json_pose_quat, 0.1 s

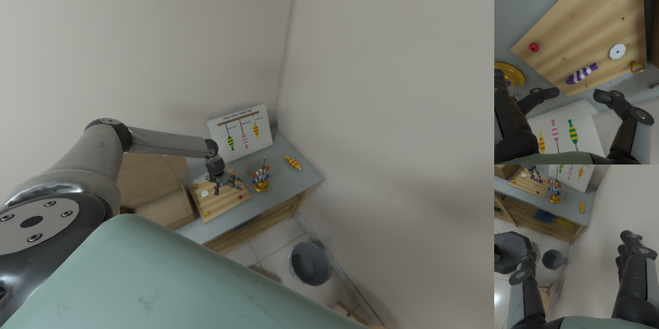R 413 -467 549, 50 58 -65, 87 -35 35, 126, tips 0 -75 145, 23 74 147, 0 74 147, -23 74 147. L 500 335 143, 22 13 -97, -28 96 7, 48, tips 0 33 129, 23 -102 129, 0 -32 131, -23 -100 131. Base. Head 23 52. Camera 123 28 887, 57 24 -78, 39 -92 0
{"right": {"position": [0.413, -0.467, 0.549], "rotation": [0.079, -0.713, -0.563, -0.410], "gripper": 0.126, "thumb": [0.000, -0.075, 0.145], "index": [0.023, 0.074, 0.147], "middle": [0.000, 0.074, 0.147], "ring": [-0.023, 0.074, 0.147]}, "left": {"position": [0.500, 0.335, 0.143], "rotation": [0.119, -0.138, 0.982, 0.051], "gripper": 0.048, "thumb": [0.000, 0.033, 0.129], "index": [0.023, -0.102, 0.129], "middle": [0.000, -0.032, 0.131], "ring": [-0.023, -0.100, 0.131]}, "base": [0.000, 0.000, 0.000], "head": [0.399, 0.901]}

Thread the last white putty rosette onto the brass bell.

{"right": {"rotation": [0.079, -0.713, -0.564, -0.410]}, "left": {"position": [0.492, 0.356, 0.131], "rotation": [0.100, -0.261, 0.960, 0.022], "gripper": 0.049, "thumb": [0.000, 0.034, 0.130], "index": [0.023, -0.103, 0.129], "middle": [0.000, -0.033, 0.131], "ring": [-0.023, -0.103, 0.129]}}
